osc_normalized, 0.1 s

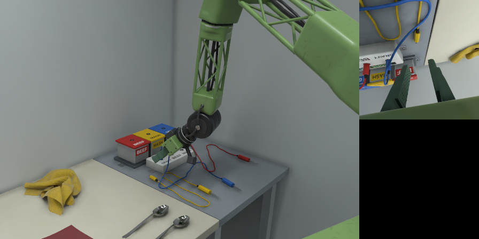R 930 84 87, 60 37 -71, -51 86 1, 37. Base. Camera -143 628 662, 81 -48 -34, -50 -87 3

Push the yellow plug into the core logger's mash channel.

[0.000, 0.000, 0.000, 0.000, 0.000, 0.000, 0.24, 0.000, 0.000, 0.000]
